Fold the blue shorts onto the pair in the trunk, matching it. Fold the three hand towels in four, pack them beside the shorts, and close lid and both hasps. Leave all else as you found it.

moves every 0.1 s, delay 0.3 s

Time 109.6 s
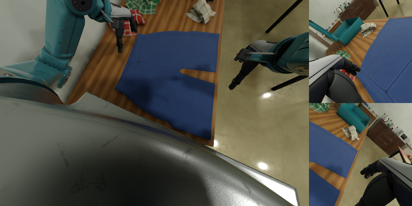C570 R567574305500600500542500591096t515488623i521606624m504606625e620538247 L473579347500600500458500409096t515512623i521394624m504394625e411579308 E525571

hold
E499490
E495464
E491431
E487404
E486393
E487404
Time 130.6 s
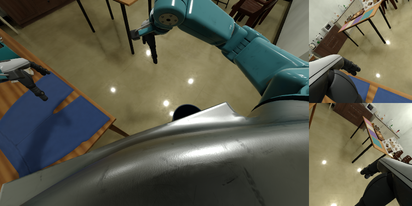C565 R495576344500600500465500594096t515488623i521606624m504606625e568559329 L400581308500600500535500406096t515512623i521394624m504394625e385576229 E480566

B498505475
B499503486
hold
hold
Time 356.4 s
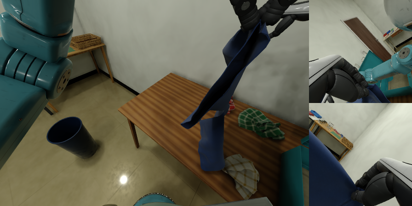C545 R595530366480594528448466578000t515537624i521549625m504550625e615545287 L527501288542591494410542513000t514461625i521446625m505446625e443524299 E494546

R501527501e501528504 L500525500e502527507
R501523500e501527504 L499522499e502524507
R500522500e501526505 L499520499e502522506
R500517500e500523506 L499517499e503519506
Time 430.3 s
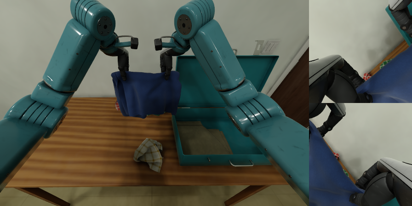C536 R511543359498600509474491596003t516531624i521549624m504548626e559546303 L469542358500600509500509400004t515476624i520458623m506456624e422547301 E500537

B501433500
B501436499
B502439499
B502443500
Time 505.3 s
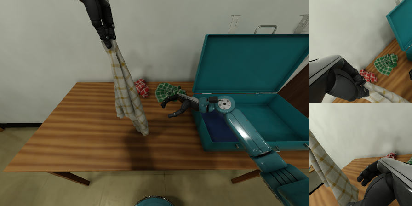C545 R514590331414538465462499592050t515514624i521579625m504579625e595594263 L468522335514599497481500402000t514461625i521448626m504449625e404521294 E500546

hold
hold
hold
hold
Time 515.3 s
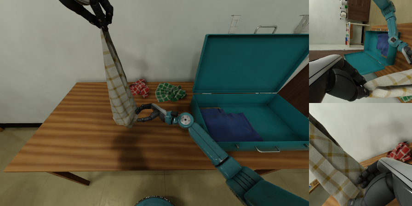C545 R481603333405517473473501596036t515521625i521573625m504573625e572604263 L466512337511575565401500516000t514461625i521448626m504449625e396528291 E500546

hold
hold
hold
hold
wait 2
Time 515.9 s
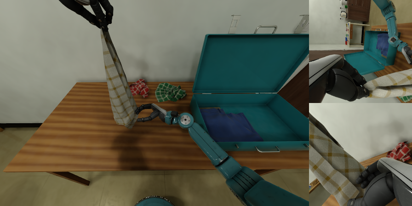C545 R481603333405517473473501596036t515521625i521573625m504573625e572604263 L466512337511575565401500516000t514461625i521448626m504449625e396528291 E500546

hold
hold
hold
hold
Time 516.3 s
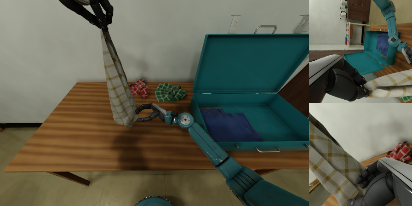C545 R481603333405517473473501596036t515521625i521573625m504573625e572604263 L466512337511575565401500516000t514461625i521448626m504449625e396528291 E500546

R498500501
R497500502
R495499503
R493499502e500497506
R492500501e501496507
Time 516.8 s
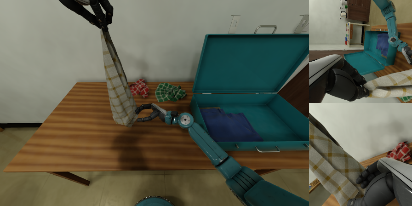C545 R480603333405517473473501596036t515521625i521573625m504573625e572604263 L466512337511575565401500516000t514461625i521448626m504449625e396528291 E500546

R493500501e501496506
R492500499e499498503
R492501498
R493501497
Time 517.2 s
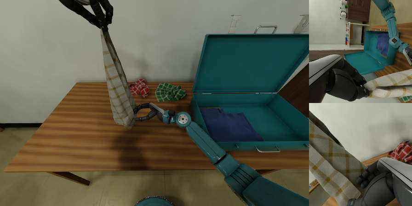C545 R478603334405517473473501596036t515521625i521573625m504573625e572603265 L466512337511575565401500516000t514461625i521448626m504449625e396528291 E500546

R494501496
R495501495
R496501495
R497501496
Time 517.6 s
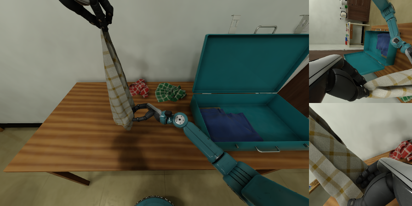C545 R474603334405517473473501596036t515521625i521573625m504573625e571602266 L466512337511575565401500516000t514461625i521448626m504449625e396528291 E500546

R497501497
hold
hold
hold
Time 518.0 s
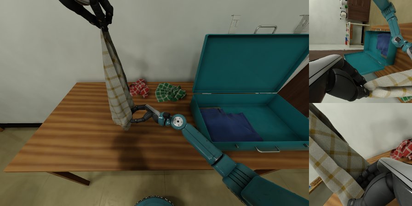C545 R473603332405517473473501596036t515521625i521573625m504573625e570603265 L466512337511575565401500516000t514461625i521448626m504449625e396528291 E500546

hold
hold
hold
hold
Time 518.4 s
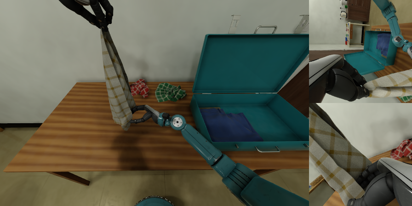C545 R472604331405517473473501596036t515521625i521573625m504573625e570603265 L466512337511575565401500516000t514461625i521448626m504449625e396528291 E500546

hold
hold
hold
hold
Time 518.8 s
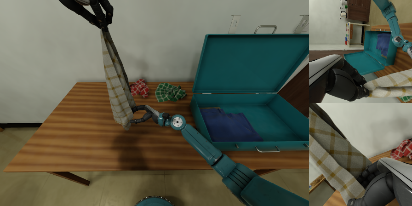C545 R472604331405517473473501596036t515521625i521573625m504573625e570603265 L466512337511575565401500516000t514461625i521448626m504449625e396528291 E500546

hold
hold
hold
hold
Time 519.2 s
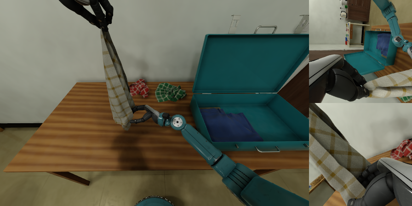C545 R472604331405517473473501596036t515521625i521573625m504573625e570603265 L466512337511575565401500516000t514461625i521448626m504449625e396528291 E500546

hold
hold
hold
hold
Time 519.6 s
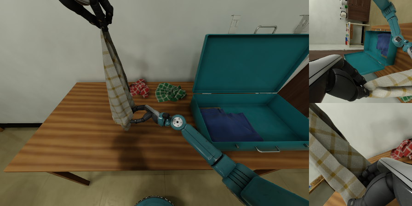C545 R472604331405517473473501596036t515521625i521573625m504573625e570603265 L466512337511575565401500516000t514461625i521448626m504449625e396528291 E500546

hold
hold
hold
R498499499
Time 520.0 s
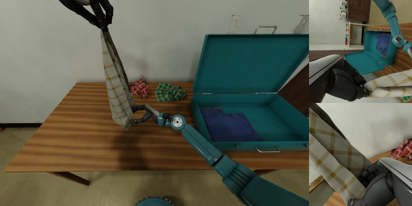C545 R472604331405517473473501596036t515521625i521573625m504573625e570603265 L466512337511575565401500516000t514461625i521448626m504449625e396528291 E500546

R496498498
R495497497
R496498497
hold
R499500500
hold
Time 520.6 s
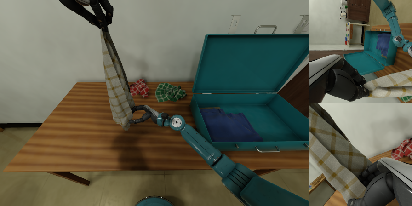C545 R471603331405517473473501596036t515521625i521573625m504573625e569603265 L466512337511575565401500516000t514461625i521448626m504449625e396528291 E500546

hold
hold
Rt500506500i500496500m500496500
hold
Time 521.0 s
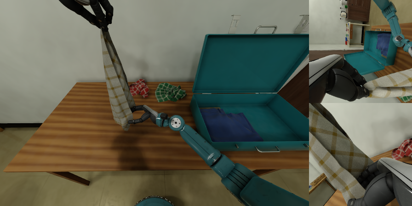C545 R470603330405517473473501596036t515521625i521573625m504573625e569603265 L466512337511575565401500516000t514461625i521448626m504449625e396528291 E500546

Rt500506500i500496500m500495500
Rt500505500i500496500m500495500
Rt500505500i500496500m500495500
Rt500505500i500496500m500495500
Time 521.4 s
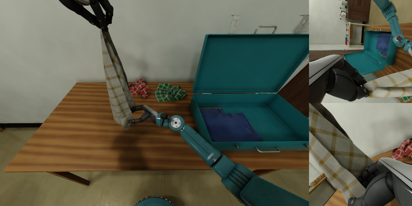C545 R470603330405517473473501596030t515525625i521570625m504570625e569603265 L466512337511575565401500516000t514461625i521448626m504449625e396528291 E500546

Rt500504500i500496500m500495500
Rt500505500i500496500m500495500
Rt500505500i500496500m500495500
Rt500505500i500496500m500495500
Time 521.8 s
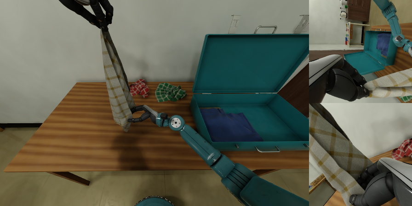C545 R470603330405517473473501596019t515531625i521565625m504564625e569603265 L466512337511575565401500516000t514461625i521448626m504449625e396528291 E500546

Rt500505500i500496500m500495500
Rt500505500i500496500m500495500
Rt499505500i500495500m500495500
Rt499506500i500495500m500495500
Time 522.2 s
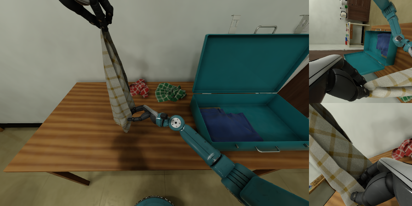C545 R470603330405517473473501596008t516536625i521561625m504558625e569603265 L466512337511575565401500516000t514461625i521448626m504449625e396528291 E500546

Rt500506500i500495500m500495500
Ri500494500m500494500
Ri500493499m500494499
Rt500503499i500492498
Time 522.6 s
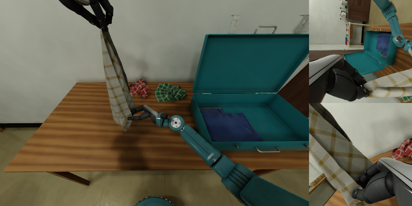C545 R470603330405517473473501596000t515541625i521556626m504553626e569603265 L466512337511575565401500516000t514461625i521448626m504449625e396528291 E500546

Rt501510497i499495498
Rt501515496i499493497m501495497
Rt501518495i499491497m501495497
Ri499491497
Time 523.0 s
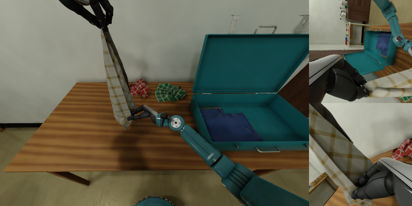C545 R470603330405517473473501596000t515540626i522553626m504550627e569603265 L466512337511575565401500516000t514461625i521448626m504449625e396528291 E500546

hold
hold
hold
hold
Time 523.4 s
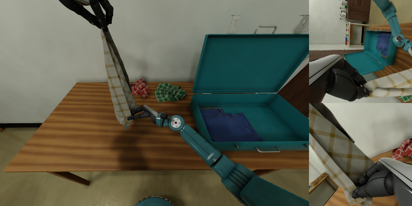C545 R470603330405517473473501596000t514542626i522553626m504551627e569603265 L466512337511575565401500516000t514461625i521448626m504449625e396528291 E500546

hold
hold
hold
hold
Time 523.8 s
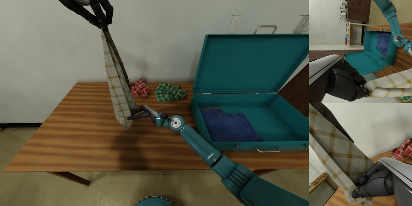C545 R470603330405517473473501596000t514542626i522553626m504551627e569603265 L466512337511575565401500516000t514461625i521448626m504449625e396528291 E500546

hold
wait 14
R505499501501500498500 L498501499499497500500
R512497502502501495500 L495502498498493500500
R518496503502501492500 L493503496496490500500
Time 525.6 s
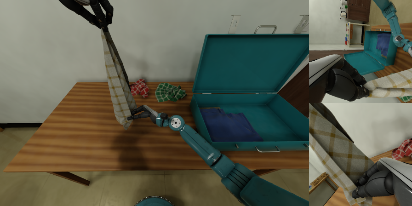C545 R470603330405517473473501596000t514542626i522553626m504551627e569603265 L466512337511575565401500516000t514461625i521448626m504449625e396528291 E500546

R522495503503501490500 L492504495495487499500
R524493504503500490500 L491505496495486499500
R523492504503500490500 L491505496494485499500
R523493504503500489500 L491506497494485500500
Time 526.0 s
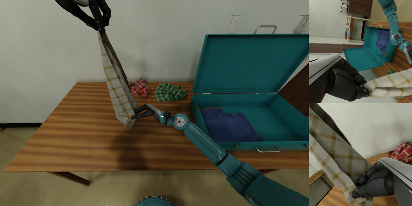C545 R476602331407526475474501597000t514542626i522553626m504551627e573602266 L463513336504577563400501505000t514461625i521448626m504449625e395527290 E500546

R522492503503501489500 L492507497494486500500
R522492502503501489500 L492507497495486499500
R521492502503500490500 L492507498495485499500
R521491502503500490500 L493508499494485499500
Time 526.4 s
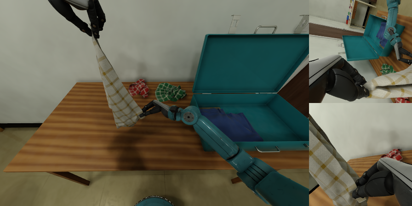C545 R486599333412541477475500597000t514542626i522553626m504551627e582598268 L459516334492582556401501483000t514461625i521448626m504449625e393526288 E500546

R521491501503500489500 L493509500494486499500
R521490500502501489500 L493509500495486498500
R520490499502501489500 L492509500496486497500
R520489499502500490500 L492510500496486496500
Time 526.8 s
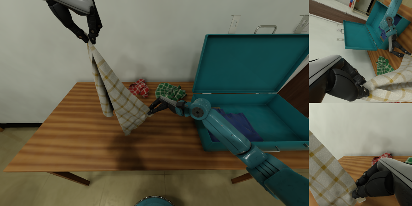C545 R495597334419555480476500597000t514542626i522553626m504551627e588594270 L455520333482587546407501463000t514461625i521448626m504449625e392525287 E500546

R519489499502500490500 L492511501496485496500
R519488500503500489500 L492512501496485496500
R519487500503501489500 L492512501496486496500
R518486499502501490500 L493513501495486496500
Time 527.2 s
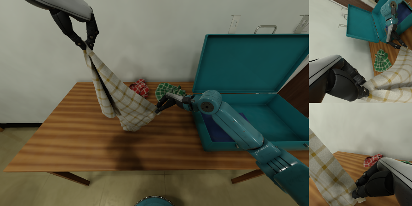C545 R504593334428567483477500597000t514542626i522553626m504550626e594589272 L452524333478590537417502444000t514461625i521448626m504449625e391526286 E500546

R518486499502500490500 L494513501495486496500
R518485499502500489500 L495514501496485496500
R517485499502500489500 L495515501496485496500
R517484499502501489500 L496516501496486496500
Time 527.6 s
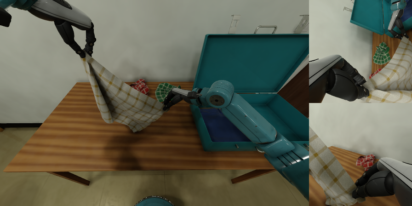C545 R513588334439578486478500598000t514542626i522553626m504550626e599583275 L449529333477594526431502428000t514461625i521448626m504449625e389527285 E500546

R517484499503501488500 L498517501496487496500
R517482500503501487500 L499518500496488495500
R516481500503500486500 L499519500497488493500
R516479499503501485500 L499521500497489492500
